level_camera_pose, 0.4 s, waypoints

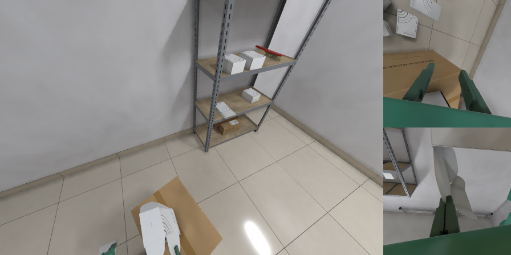R -79 777 3, -41 -28 87, -89 32 -32, 0. L -364 858 -22, -29 87 39, -36 -48 80, 56. Base. Head 0 47. Camera 1477, 0 73 68, 100 0 0
R480694251459472587411532468000 L409715244471587539464452580056 B500500500 E500500

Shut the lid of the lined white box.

R472701247442482580440575473000
